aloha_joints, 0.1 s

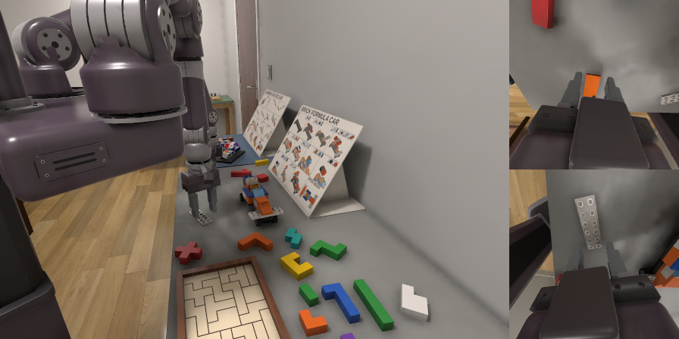R joints -41 48 49 83 -1 1 -36, 294 10 43, -1 -1 -100, 98 -21 -1, 44. L joints 1 66 24 73 -1 17 -45, 477 195 43, 0 0 -100, -70 -71 0, 45. Torso joints 843. Base. Camera -134 -589 447, 68 63 -37, 67 -74 -3
[0.012, 1.148, 0.425, 1.271, -0.011, 0.299, -0.779, 0.48, -0.708, 0.843, 0.848, 1.448, -0.012, 0.011, -0.634, 0.47, 0.843, 0.000, 0.000, 0.000]

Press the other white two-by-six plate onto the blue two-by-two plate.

[0.012, 1.146, 0.419, 1.279, -0.011, 0.300, -0.780, 0.48, -0.707, 0.827, 0.864, 1.441, -0.016, 0.018, -0.630, 0.47, 0.841, 0.000, 0.000, 0.000]
